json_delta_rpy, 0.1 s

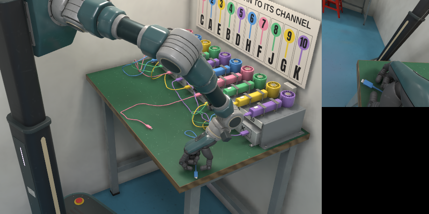R 168 -538 2, -14 -16 -98, -60 80 -5, 12, tips 17 28 106, 18 66 108, 6 44 74, -10 41 66, -22 39 59. Base. Camera -645 -1069 892, 64 54 -55, 65 -76 0

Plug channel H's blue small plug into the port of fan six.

{"arm": {"position": {"x": 0.4, "y": -0.1, "z": -1.9}, "grip": 0.12}}
